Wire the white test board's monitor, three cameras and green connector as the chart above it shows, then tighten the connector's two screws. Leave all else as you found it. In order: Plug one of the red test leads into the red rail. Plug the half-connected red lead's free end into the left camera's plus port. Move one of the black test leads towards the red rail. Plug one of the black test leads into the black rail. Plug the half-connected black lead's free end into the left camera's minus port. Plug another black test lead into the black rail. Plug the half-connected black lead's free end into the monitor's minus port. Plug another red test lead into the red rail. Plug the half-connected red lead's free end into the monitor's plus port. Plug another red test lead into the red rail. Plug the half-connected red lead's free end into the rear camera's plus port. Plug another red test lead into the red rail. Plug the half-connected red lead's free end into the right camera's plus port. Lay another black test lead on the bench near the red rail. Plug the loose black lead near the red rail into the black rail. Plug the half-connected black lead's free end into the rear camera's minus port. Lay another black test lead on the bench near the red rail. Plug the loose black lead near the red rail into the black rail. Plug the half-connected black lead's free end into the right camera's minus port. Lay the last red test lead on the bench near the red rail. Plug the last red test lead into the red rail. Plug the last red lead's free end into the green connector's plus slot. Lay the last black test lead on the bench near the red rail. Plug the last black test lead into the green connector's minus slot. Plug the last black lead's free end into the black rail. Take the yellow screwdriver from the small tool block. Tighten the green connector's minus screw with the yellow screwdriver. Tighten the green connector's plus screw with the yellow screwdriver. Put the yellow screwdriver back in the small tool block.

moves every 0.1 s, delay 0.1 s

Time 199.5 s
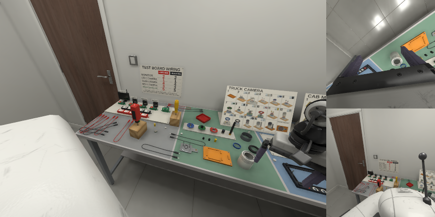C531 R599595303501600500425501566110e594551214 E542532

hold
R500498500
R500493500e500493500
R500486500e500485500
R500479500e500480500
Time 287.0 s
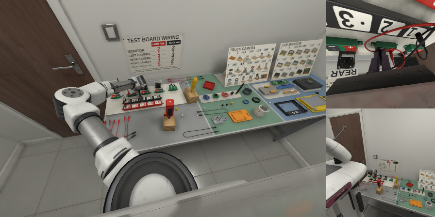C552 R445652410460579546425500434008e431570308 E489552

hold
hold
R502502496
R505501492e499496498
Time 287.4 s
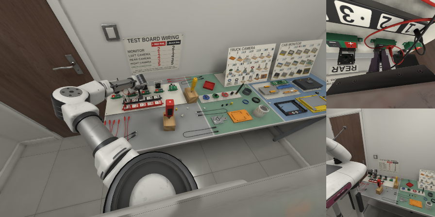C552 R445650410459579547425500434008e431569308 E489552

R505500491e499495498
R504501492
R502500496
hold
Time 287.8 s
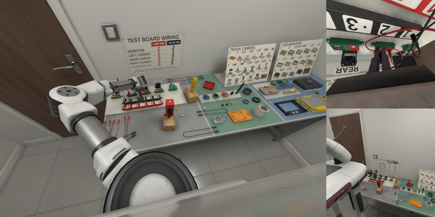C552 R447650406459579547425500434008e430567307 E489552

R499499504
R496497507
R495495508
R495494508
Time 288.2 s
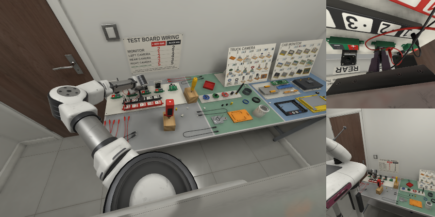C552 R446649408459579546425500434008e431567308 E489552

R497496505
hold
hold
R500504500
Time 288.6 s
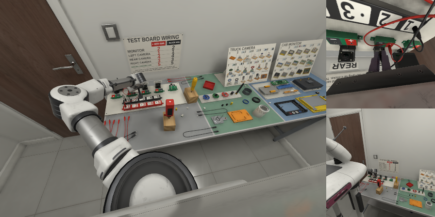C552 R445647410460579547425500434008e431567308 E489552

R500507500
R500507500
R500505500
R500505500
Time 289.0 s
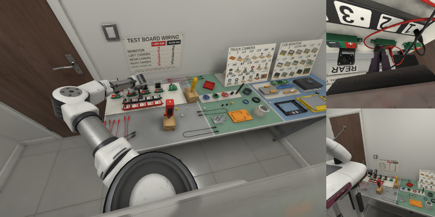C552 R445650410460579546425500434008e431568308 E489552

R500505500e501500501
hold
hold
R500504500
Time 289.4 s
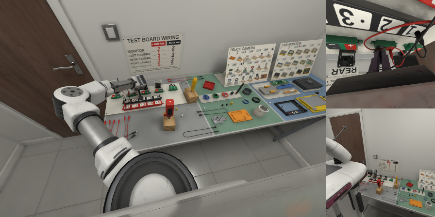C552 R445651410459579547425500434008e431569309 E489552

R500505500
R500507500
R500508500
R500508500
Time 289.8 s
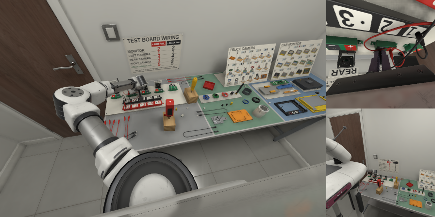C552 R445652410459578547425500434008e431569309 E489552

R500509500
R500510500
R500511500
hold
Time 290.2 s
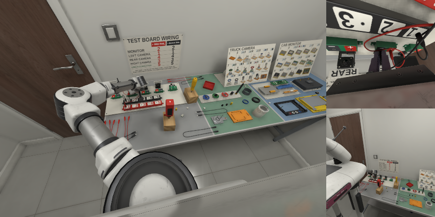C552 R445652411459578547425500434008e431570310 E489552

hold
R500509500
R500511500
R500512500
R500513500
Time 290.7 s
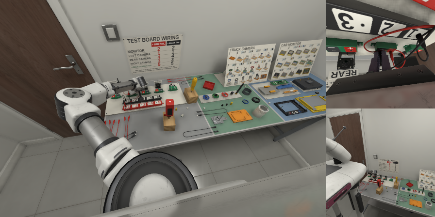C552 R444653411459578548425500434008e431571310 E489552

hold
hold
R500505500
R500499500e500494499
R500498500
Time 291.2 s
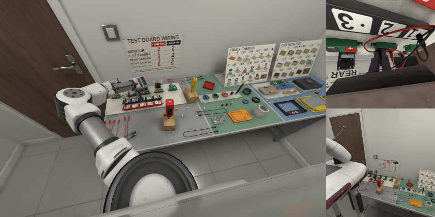C552 R444653411459578548425500434008e431571309 E489552

R500498500
hold
hold
R500499500500500500511
hold
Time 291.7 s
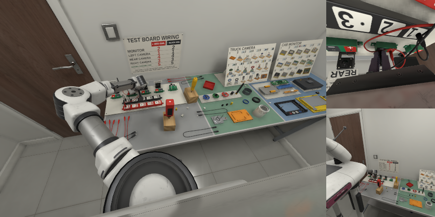C552 R445652410460579546425500434008e432569309 E489552

hold
hold
hold
hold
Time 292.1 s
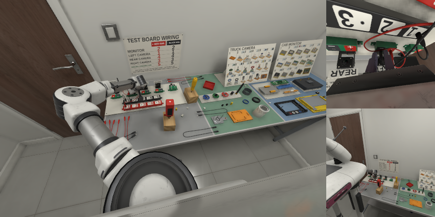C552 R445652410460579546425500434019e432569309 E489552

hold
R500501500
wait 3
R500499499
hold
R500499500
hold
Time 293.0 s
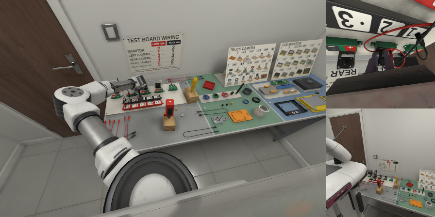C552 R445652410460579546425500434019e432569309 E489552

hold
R500500500500500500481
hold
hold
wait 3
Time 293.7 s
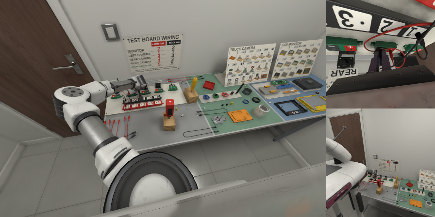C552 R445652410460579546425500434008e432569309 E489552

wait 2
R500498500
R500495500
R500492500
R500490500
R500492500
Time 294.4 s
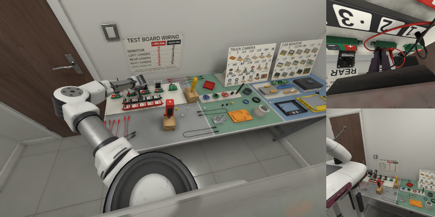C552 R445650410460579546425500434008e431568308 E489552

R500499499
R502503496
R504501493
R505500491
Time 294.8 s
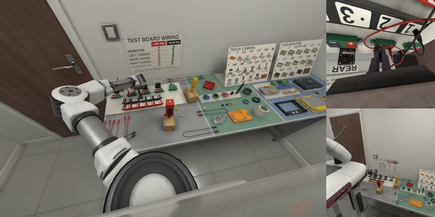C552 R445649409460579546425500434008e431568308 E489552

R504500492
R502500496
hold
R499499503
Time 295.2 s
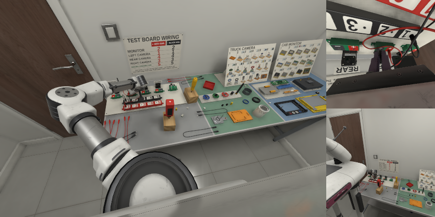C552 R446649406460579546425500434008e430567307 E489552

R496497507e503497503
R495495509
R496494509
R498496505
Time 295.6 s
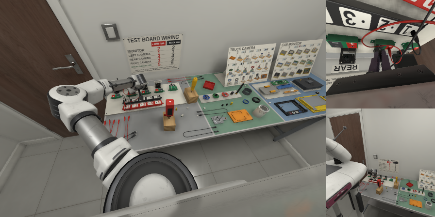C552 R445648409460579546425500434008e431566308 E489552

hold
hold
hold
R499504500
R499507500
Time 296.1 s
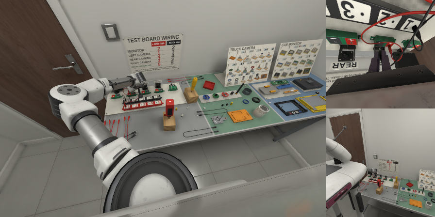C552 R445647410460579546425500434008e431567308 E489552

R500507500
R500505500
R500504500
R500504500
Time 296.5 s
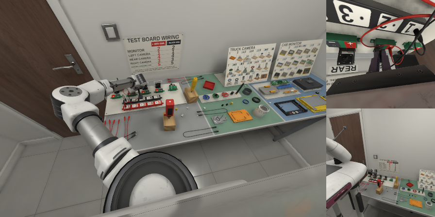C552 R444650410460579546425500434008e431568309 E489552

hold
hold
hold
R500504500
R500505500
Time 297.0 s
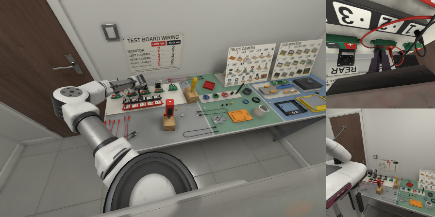C552 R444650410460579547425500434008e431569309 E489552

R500507500
R500508500
R499508500
R499509501
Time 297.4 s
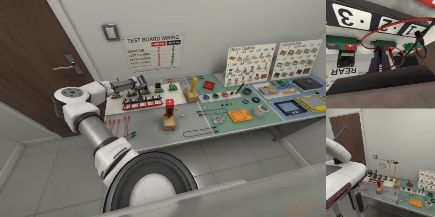C552 R444651411459578547425500434008e431570309 E489552

R500510501e503502504
R500511500
hold
R499511500499500499500
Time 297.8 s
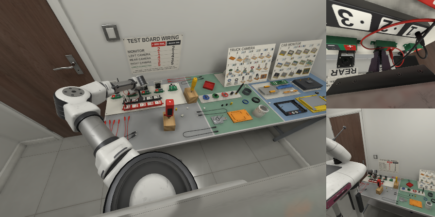C552 R444652411459578547425500434008e432569310 E489552

hold
hold
R500502500
R500498500
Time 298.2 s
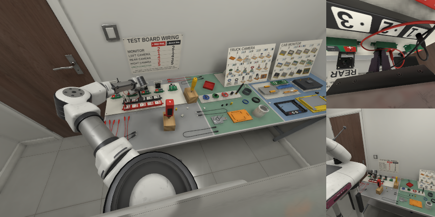C552 R444652410459578547425500434008e432570309 E489552

hold
hold
R500498500500500500511
R500499500
hold
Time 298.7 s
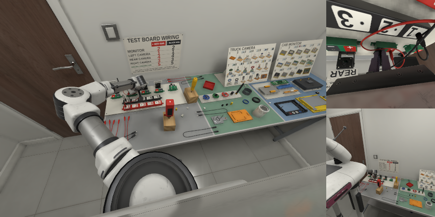C552 R444652410460579546425500434008e432570309 E489552

hold
hold
hold
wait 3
R504490495
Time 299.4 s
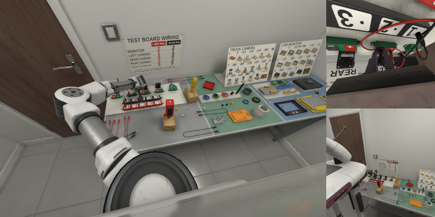C552 R444652410460579546425500434019e432569309 E489552

R508479491
R509465489e497474491
R509458486499498499500e498469490
R506465475494491494500e497474488
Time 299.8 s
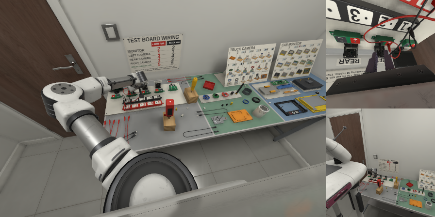C552 R448641406460579546425500434019e430563306 E489552

R502478465489485489497e494483486
R500489460486482485500e492492486
R499495458486481483500e490497485
R499498458488480482500e486502480
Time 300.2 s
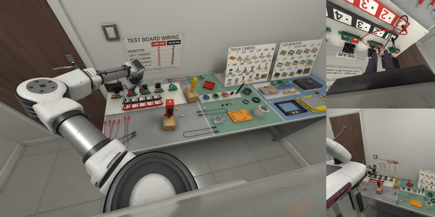C552 R449632391467591525441501419019e428555301 E489552

R500498458489480481500e484506477
R500498458490481480500e482507471
R500499458492481480500e481509467
R500501459494480480500e480513462
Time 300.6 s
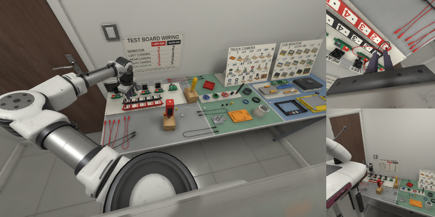C552 R449631373490599504466501406016e421556290 E489552

R500502459495480479500e480517457
R500503459496481478500e481520451
R501505459498481478500e484522448
R501506459499481478500
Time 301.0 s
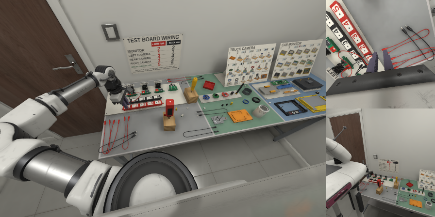C552 R449632355520598500495501400016e413563272 E489552

R501506459501481478500
R500505460503481479500
R500505460504481479500e505533429
R500507461506481479500e513534428
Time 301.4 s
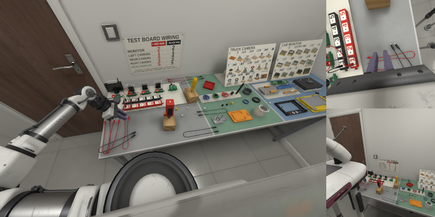C552 R449634337549586513524501403016e409575244 E489552

R500510465507481480500e521538430
R501522477506485485500
R501533491505490490500
R501534498502495494500
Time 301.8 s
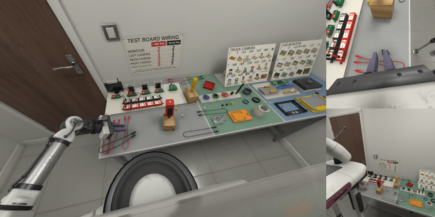C552 R449642325563570535548501412016e417591216 E489552

R500525500
R500513500500500500500
hold
hold
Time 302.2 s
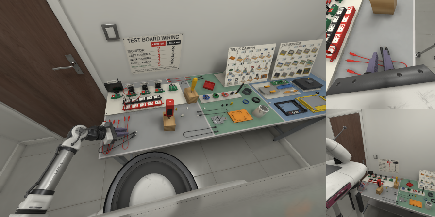C552 R449651324564567538550500414016e420600213 E489552

R500500500
R501501500
R505504503
R511509508
R515514510500501500500
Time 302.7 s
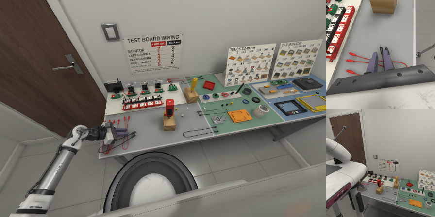C552 R450651325564567538550500414016e420601214 E489552

R515516510
R510515507
R505514503
R502510501
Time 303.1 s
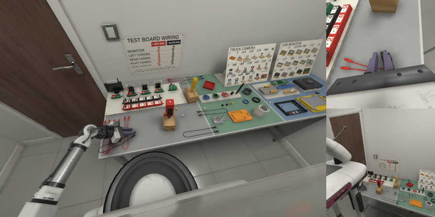C552 R456658329565567537549500413016e419605218 E489552

R501506501
R500505500e499499501
R500505500
hold
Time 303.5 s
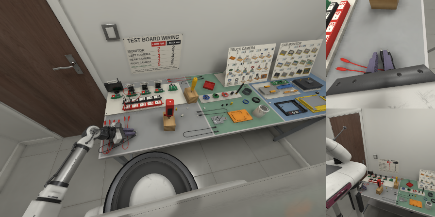C552 R456661329565567537550500413016e419606219 E489552

hold
hold
hold
hold
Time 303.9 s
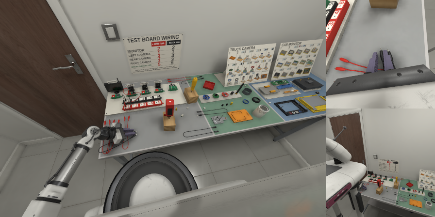C552 R456662329565567537550500413016e419606219 E489552

hold
hold
R501500499500500500484
hold
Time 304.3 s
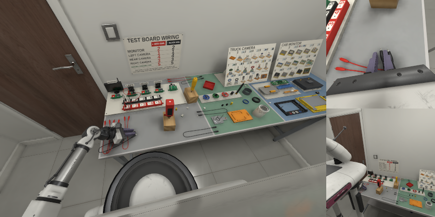C552 R456662329565567537550500413016e419606219 E489552

R501500499
hold
hold
hold
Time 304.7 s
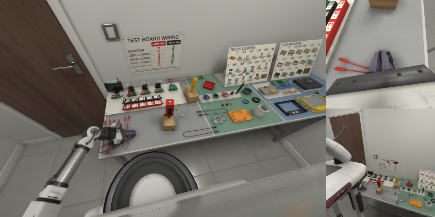C552 R456662329565567537550500413008e419606219 E489552

hold
hold
R506493503
R513485507
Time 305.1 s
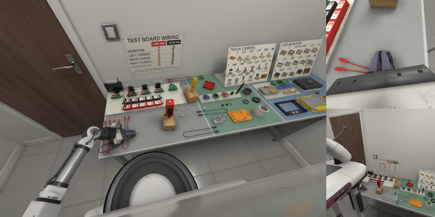C552 R456662329565567537550500413008e419606219 E489552

R517483511500501501500
R520485514499502501500
R522487516499502502500
R523488516499502502500e490488525
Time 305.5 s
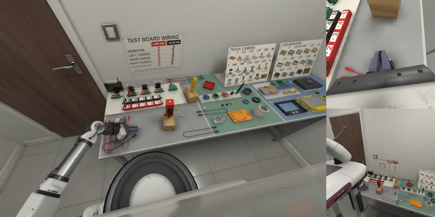C552 R463655333564568535548500412008e417603224 E489552

R523489517499502502500
R523489517499502502500
R523488517499503503500
R522486517498505504500
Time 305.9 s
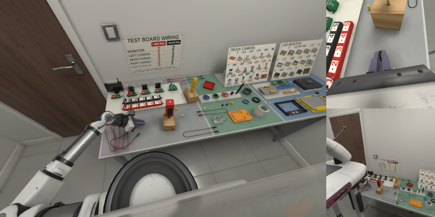C552 R474650341563571532545500411008e412598236 E489552

R519482517498507506500
R516479517498509507500
R512476516497512509500e498470545
R508474515497514510500e501467545
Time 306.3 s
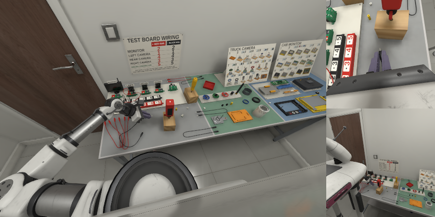C552 R482643348559577523536500407008e410590253 E489552

R504471514497516512500e504465543
R501468512498517513500
R499466511498519514500
R498466511499519514500
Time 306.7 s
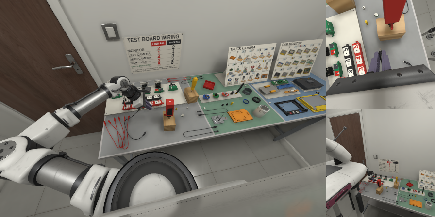C552 R484629354548587507513501401008e412575271 E489552

R498467511500519514500
R498469510501518513500e515468526
R498474508502515511500e513471518
R498482506502511508500
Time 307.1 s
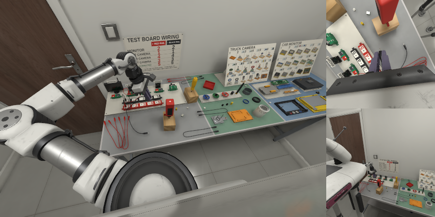C552 R484615359530595495484500401008e418561285 E489552

R499491503501506504500
R499497501
hold
R500500500
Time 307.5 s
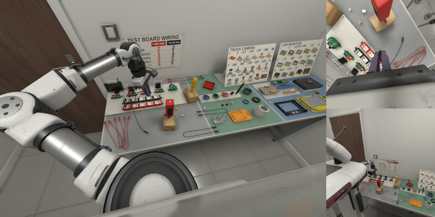C552 R483610360522597494473500404008e420556288 E489552

hold
hold
hold
R501501500
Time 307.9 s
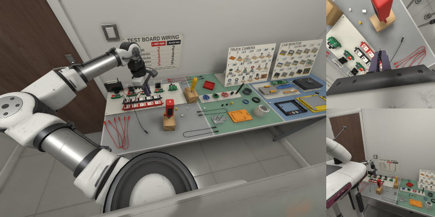C552 R483610360522597494474500404008e420556288 E489552

hold
hold
hold
hold
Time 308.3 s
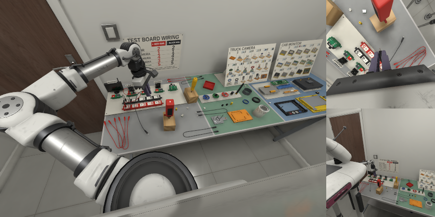C552 R484610360522597494474500404008e420556289 E489552

hold
hold
R500500500500500501500
hold
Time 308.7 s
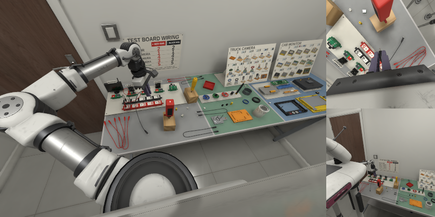C552 R484610360522597494474500404008e420556289 E489552

hold
hold
R500488500
R499476501500501501500
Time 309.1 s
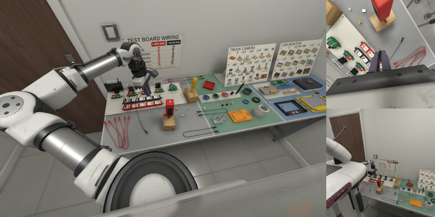C552 R484610360521598494474500404008e421556289 E489552

R493468505501503505500
R486466512503506510500
R473476523505510515500e514475508
R462488533507512518500e514480510
